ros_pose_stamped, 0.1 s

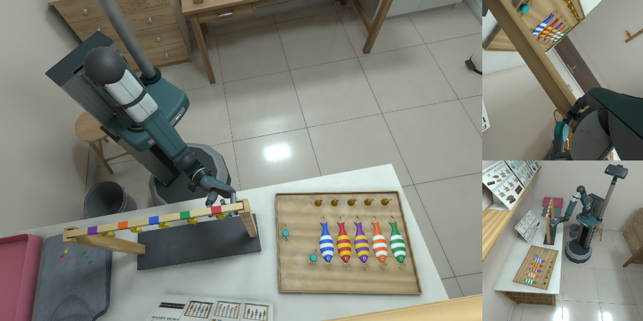R 620 -98 1114, 72 -67 16, 69 71 -14, 13, tips 18 27 107, 17 66 108, 6 44 67. Base. Camera 822 -142 1908, -32 25 -91, 77 63 -10
pose: {position: {x: 0.6198, y: -0.0984, z: 1.1141}, orientation: {x: 0.194, y: 0.620, z: -0.328, w: 0.686}}
gripper: {position: 0.0130}
thumb: {thumb_x: 0.0176, thumb_y: 0.0271, thumb_z: 0.1065}
index: {index_x: 0.0174, index_y: 0.0658, index_z: 0.1076}
middle: {middle_x: 0.0064, middle_y: 0.0445, middle_z: 0.0673}
base: {forward: 0.0000, left: 0.0000, turn_left: 0.000}

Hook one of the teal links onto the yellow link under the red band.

pose: {position: {x: 0.6196, y: -0.0984, z: 1.1142}, orientation: {x: 0.193, y: 0.620, z: -0.328, w: 0.686}}
gripper: {position: 0.0118}
thumb: {thumb_x: 0.0166, thumb_y: 0.0271, thumb_z: 0.1065}
index: {index_x: 0.0174, index_y: 0.0648, index_z: 0.1076}
middle: {middle_x: 0.0064, middle_y: 0.0445, middle_z: 0.0674}
